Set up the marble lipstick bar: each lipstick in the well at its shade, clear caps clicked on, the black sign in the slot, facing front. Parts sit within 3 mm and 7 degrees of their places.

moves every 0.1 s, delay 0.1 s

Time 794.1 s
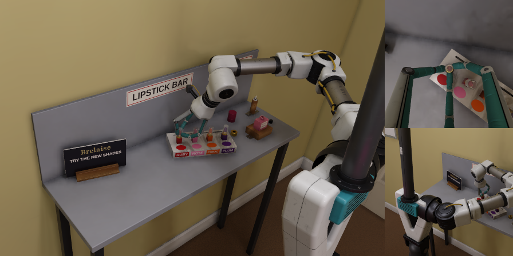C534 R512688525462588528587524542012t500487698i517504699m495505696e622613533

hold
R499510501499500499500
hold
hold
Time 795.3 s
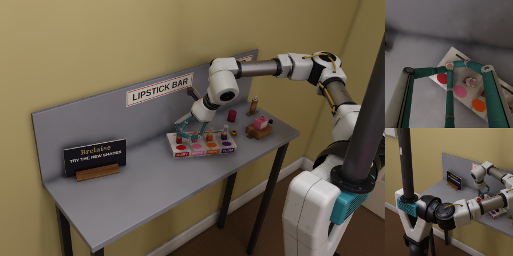C534 R512690524462588528587525542010t500490696i521504700m501503692e622614534

hold
hold
hold
hold
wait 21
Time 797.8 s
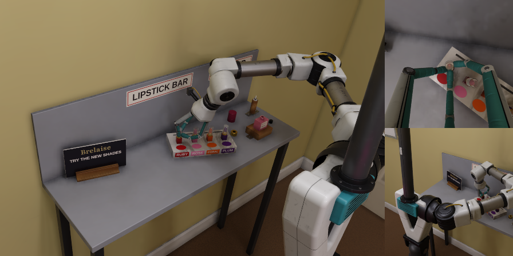C534 R512690524462588528587525542010t500490696i521504700m501503693e622614534

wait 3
R497505502t500515494i470489489m515489493
R496501503t500504499i493497498m504497499
R496498503t500499500i501500500m499500500e501498500
R497495502t500498500i500501500m499501500e500495499
R498494500t500498500i500501500m498501501
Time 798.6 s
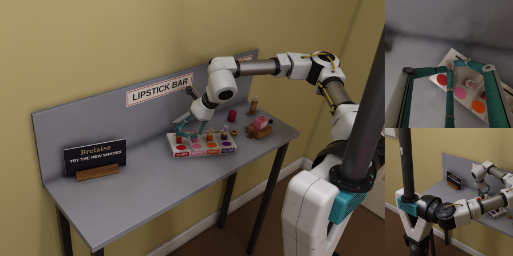C534 R511689525462588528588524542013t500489696i524504700m501503692e622614533

R499491499t500498500i500501500m497502501
R499489499t500492502i503504500m488506503
R500487499t500488502i501506499m484507504
R500486499t500490502i498505499m486506504
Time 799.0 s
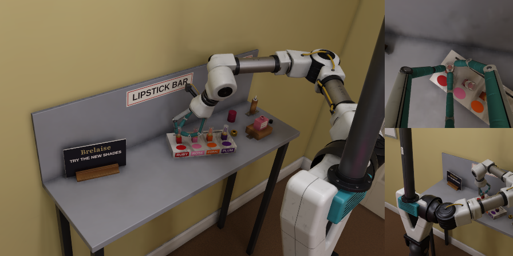C534 R511687526462588527588524542024t500482698i526508700m492507695e622612533

R500483498500499500500t500496501i496503500m491503503
R497470497501497499500
R492457494502492498500i498500500m497501501
R481447487505482496500i499500500
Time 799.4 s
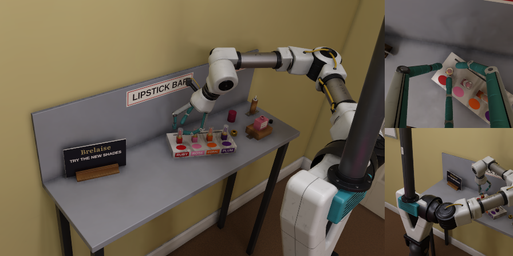C534 R511680526462589527587524544035t500476699i522512700m481512699e622610533

R468447479507471494500t500501501i497499500m501499501
R454456471509461493500t500503501i495498500m503498501e462483490
R444469465509455493500t500504500i495498500e452489488
R438484461509453494500t500504499i496498499m504497499
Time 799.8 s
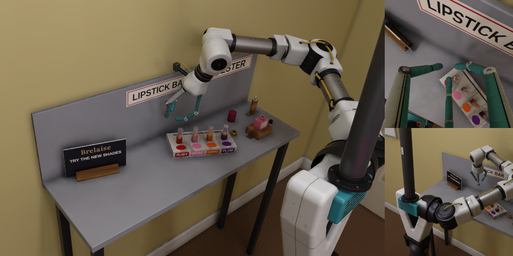C534 R500664519460589521569514571030t500478700i518511700m482511700e615603531

R435495460508452496500t500512496i486491495m515491495
R435503460507452499500t500503499i496498499m504498499
R435509461506453501500t500507498i491495497m509495497
R436512461505455503500t500495503i508505503m492504503
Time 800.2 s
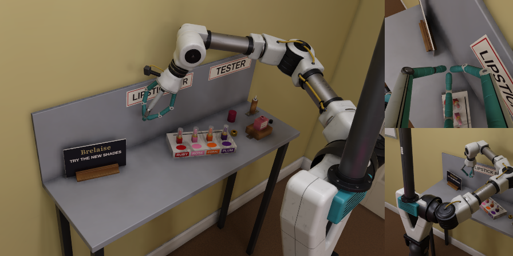C534 R478662506458590506523504597011t500486697i509505697m491506697e596604526

R437515461504456505500t500495502
R438517462504458507500
R441517464503462508500
R451514470502471507500
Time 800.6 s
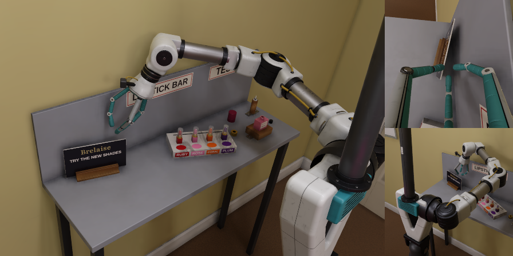C534 R456667493455589488473500596023t500482699i516509699m484509700e578614520

R463509477501482505500
R478504485501491503500
hold
hold
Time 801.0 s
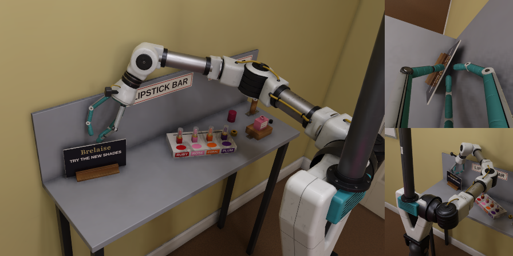C534 R444671485455587480454497589024t500481699i516509700m484509700e566620512

hold
hold
R500507499501501501500
R499515498501502501500
R499520498
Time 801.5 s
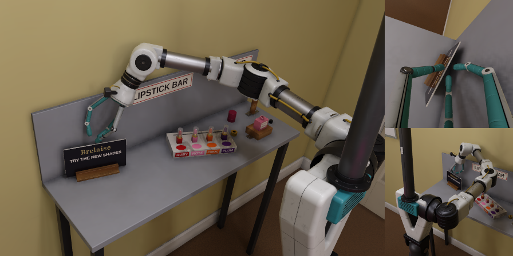C534 R444671485454586480454496589024t500481699i516509700m484509700e565621512

R499520498
R500519498
R500517499
R500511499
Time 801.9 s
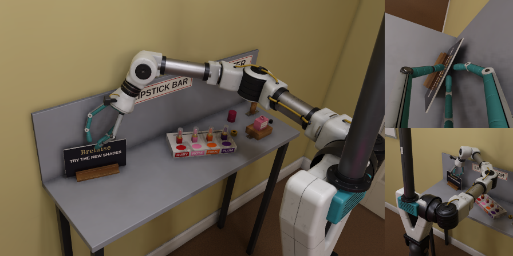C534 R444678485453586481455495589024t500481699i516509700m484509700e566624512

hold
hold
Rt500502500i498498500m503499500
Ri497498499m504498499
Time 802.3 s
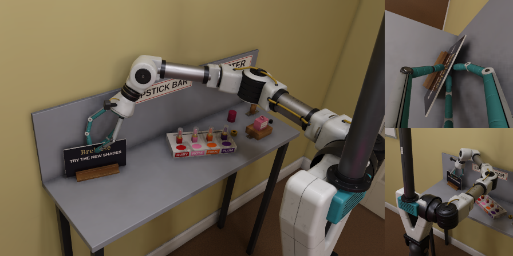C534 R443681485453586481455495589024t500481699i516509700m484509700e566626512

Rt500507498i491495497m509495497
R500499497t500501500i499500500m501499500
Rt500504499i495497499m505497499
Rt500499501i502501501m499501501
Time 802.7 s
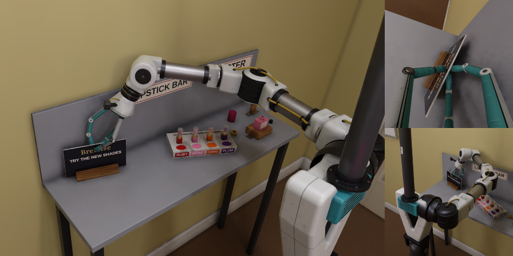C534 R444681485453586481455495589011t500486698i510506698m491505698e566626512

Rt500503501i498499501m502499501
R501499499m502499501
Rt500504501i497498501
Rt500505500i496498500m504498500
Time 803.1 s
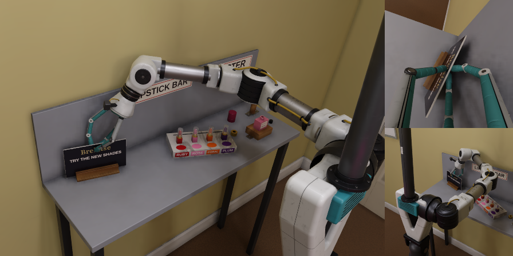C534 R443681485453586481455495589008t500488700i509506699m492505699e566626512

Rt500501500i496497500m504498500
Ri495497500m500499500
Ri495496499
Rt500509497i495496497m507496497
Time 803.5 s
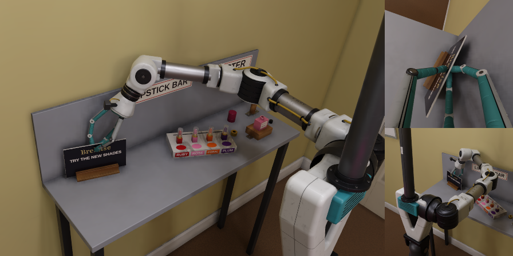C534 R444681485453586481455495589004t500489700i506504700m494504700e566626512

Rt500514495i489493494m514492494
Rt500517494i484490491m519489491
R500499498t500515494i483489491
Rt500514495m517489492
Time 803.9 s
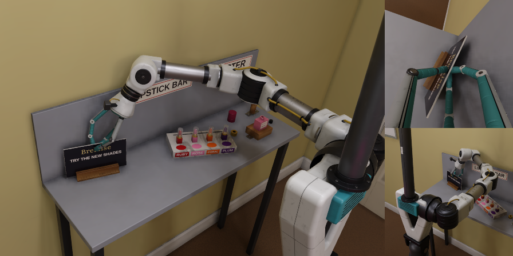C534 R444681485453586481455495589000t500492699i504504699m495503699e566626512

Ri485489493
hold
hold
R500483499
R503468501
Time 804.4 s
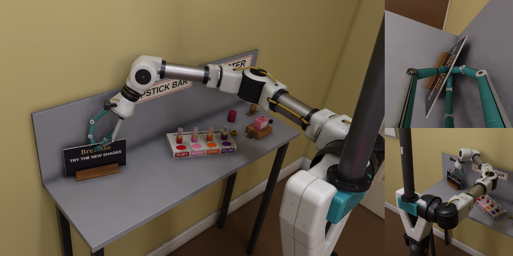C534 R444681485453586481455495589000t500492699i504504699m496503699e566626512

R514454509500501500500
R528451518500502501500e526475518
R543455529499503501500
R552462536499504501500
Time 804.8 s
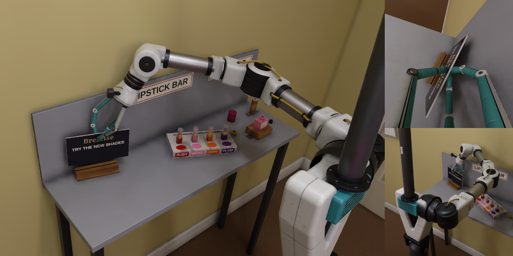C534 R447669487453586482456495590000t500492699i504504699m496503699e569620515

R558470540499503501500
R560476541499503501500
R561481542499503500500
R562484542499503500500
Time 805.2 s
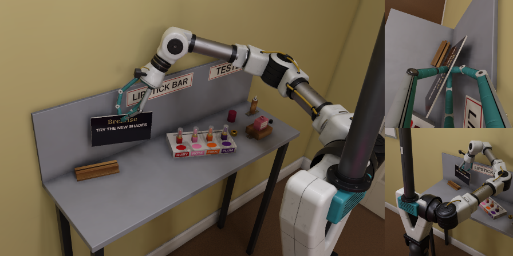C534 R465658500450585483460495591000t500492699i504504699m496503699e588615525

R562487542499503500500
R562490543499503501500e565505517
R562494543500503501500e564505513
R562496543500503501500
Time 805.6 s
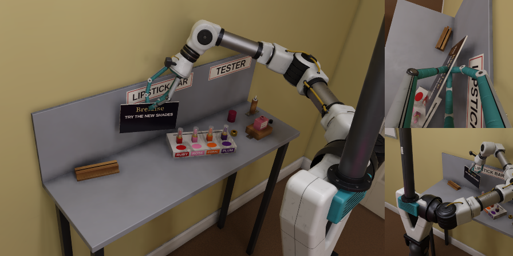C534 R486654515449584484463496593000t500492699i504504699m496503699e609616532

R563501543500504500500
R563505543499504500500
R562512543499503500500
R560518541499503501500
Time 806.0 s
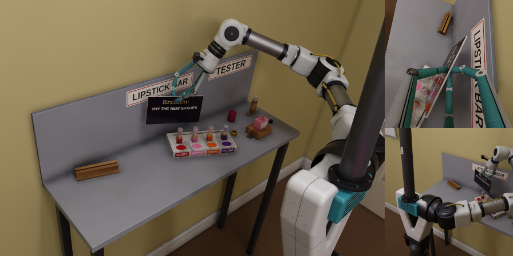C534 R507654529447584486467495594000t500492699i504504699m496503699e630619534

R553528537499503501500
R545537530500503501500e549518492
R531538520500502500500
R517533511m518489491
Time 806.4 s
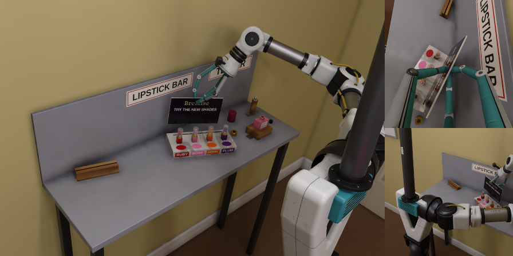C534 R525663542445583487471496596000t500492699i504504699m496503699e648625532

R507521503
R502511500
hold
hold
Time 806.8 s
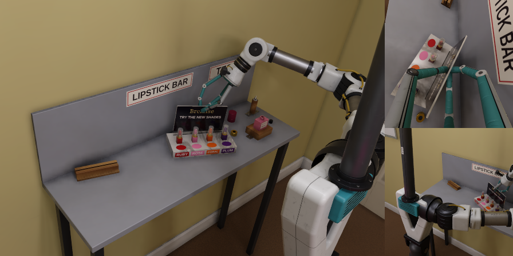C534 R529672545445583487471496596000t500492699i504504699m496503699e653628531

hold
R499499497501500501500
R498499495
R498500495
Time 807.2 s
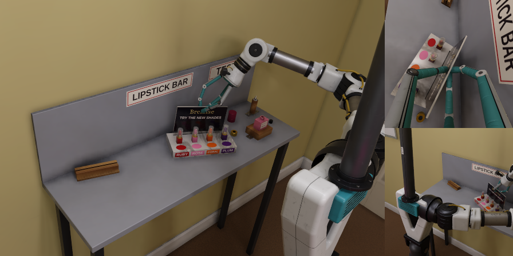C534 R529672545445583487472496596000t500492699i504504699m496503699e654628531

R499501496501500500500
R500502497
R501502497
R501501496
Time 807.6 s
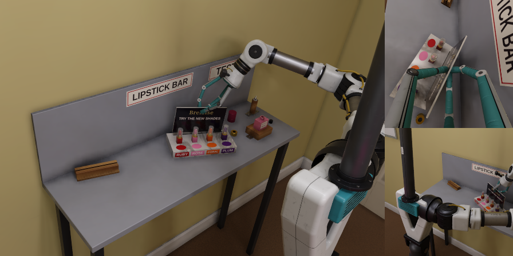C534 R529673545445582488472495596000t500492699i504504699m496503699e654629531

R501501496
R500500498
R500500500
R499500502
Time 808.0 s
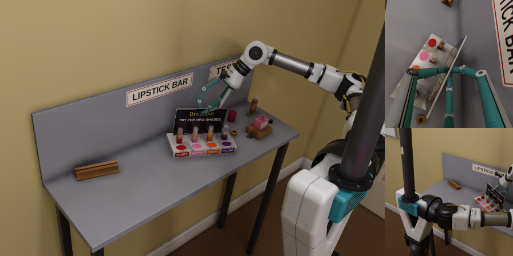C534 R529674544445583488472495596000t500492699i504504699m496503699e654629531

R498500503
R499500502
R501500499i484490492m517488491
R504500498
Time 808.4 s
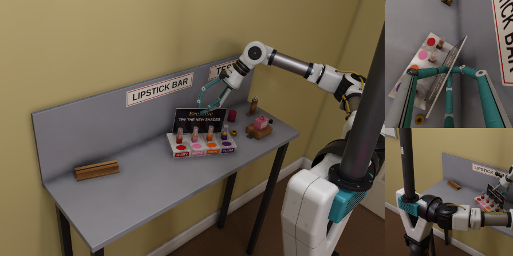C534 R529674545445583488472495596000t500492699i504504699m496503699e654629531

R505501498
R503502498501500498500
R500503497502500497500
R497504497502500496500
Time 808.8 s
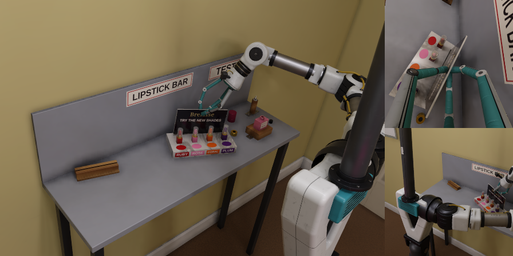C534 R530675545445583488472495596000t500492699i504504699m496503699e655629531

R496504496503500496500
R496503497503500497500
R496503497504500498500
R497502498
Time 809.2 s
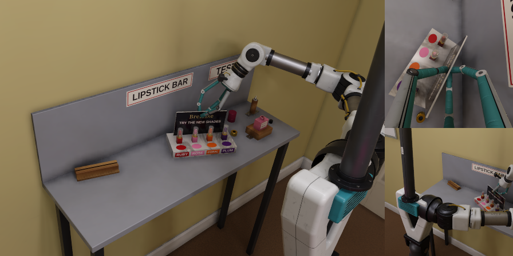C534 R529677545449585491471493596000t500492699i504504699m496503699e652629532

R498502498
hold
R500500498
hold
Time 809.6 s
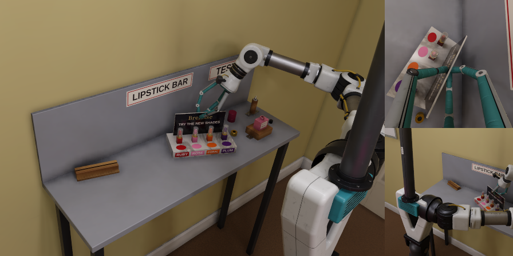C534 R529678545450586493471491595000t500492699i504504699m496503699e651629532

hold
Rt500507498i492495497m509493496
Rt500499500i500500501m500500501
Ri501500500m499500500
Rt500499499i501501499m499501499
Rt500499499i502501499m498501499
Rt500498500i502501500m498501500
Rt500492500i508503500m492504500
Rt500494500
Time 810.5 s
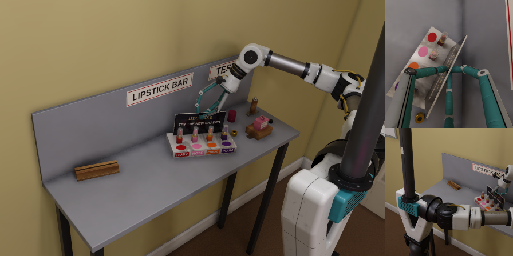C534 R529678545450586493471491595006t500489699i507506699m493505699e651629532

Rt500497500m495502500
hold
hold
hold
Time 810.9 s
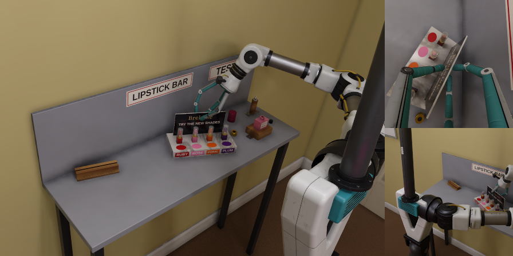C534 R529678545450586493471491595020t500483699i514508699m486508699e651629532

R500498499
R500498500
R499498501
R499499501
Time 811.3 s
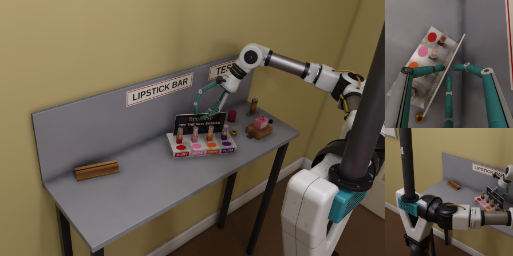C534 R529678545450586493471491595020t500483699i514509699m486508699e651629532

R499499501
R499499501
hold
hold
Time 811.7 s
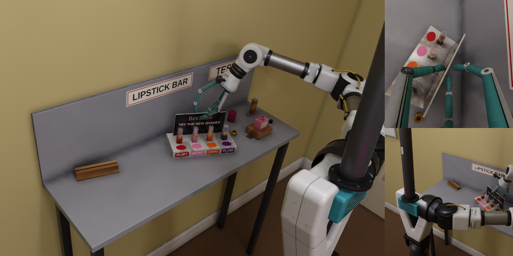C534 R528678546450586493471491595020t500483699i514509699m486508699e651629532

hold
hold
R500497498
R500495498
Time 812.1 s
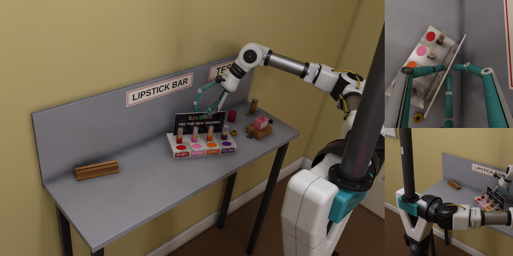C534 R528678546450586493471491595020t500483699i514509699m486508699e651629532

R500492498
R500490498
R500486498
R500483498
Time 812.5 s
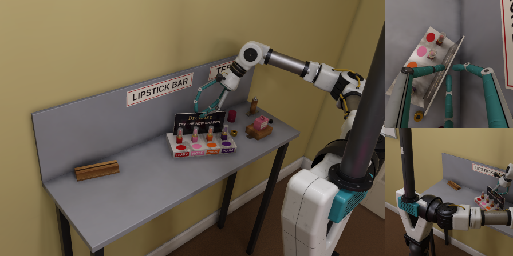C534 R528676546449586493471491595020t500483699i514509699m486508699e651628532

R500480498
R500478499
R500474499e499490500
R500470499
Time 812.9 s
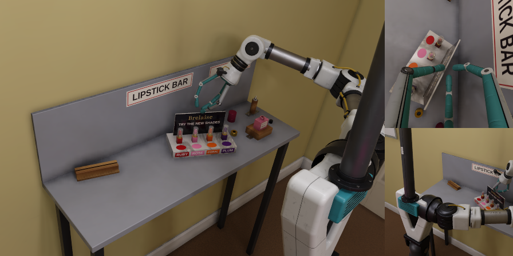C534 R528670546450586493471491595020t500483699i514509699m486508699e650627532

R500466498
R500465498
R500466498
R500469498
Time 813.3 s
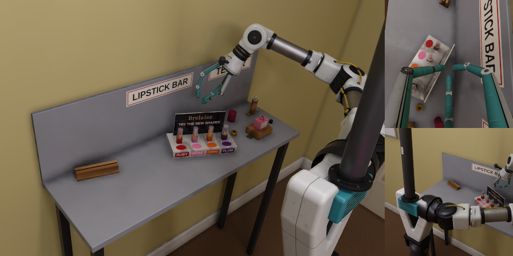C534 R528660546449586493471491595020t500483699i514509699m486508699e649623532

R500475498
R500481498
R500489498
hold
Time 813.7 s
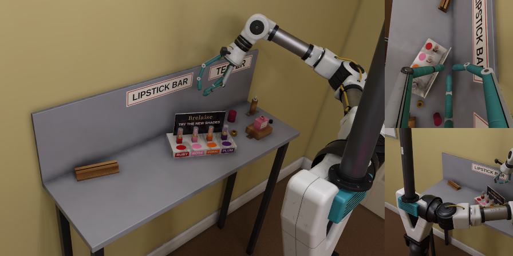C534 R528652546450586493471491595020t500483699i514509699m486508699e647620532

hold
hold
hold
hold
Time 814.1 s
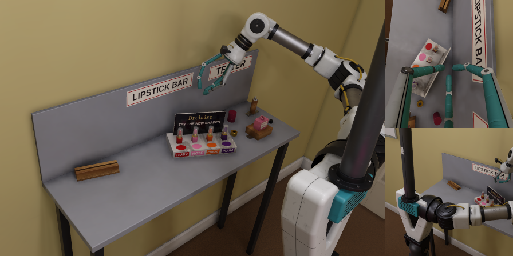C534 R528652546450586493471491595020t500483699i514509699m486508699e646619532

hold
hold
hold
hold
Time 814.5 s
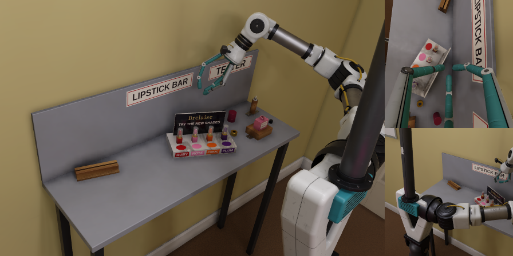C534 R528651546450586493471491595020t500483699i514509699m486508699e646619532

hold
hold
hold
hold
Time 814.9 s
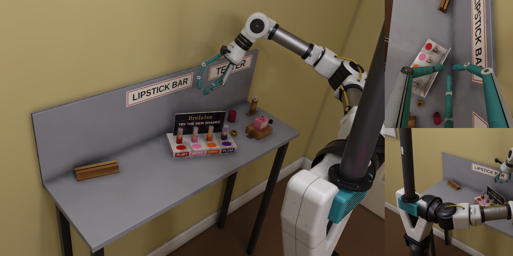C534 R528652546450586493471491595020t500483699i514509699m486508699e646619532

done
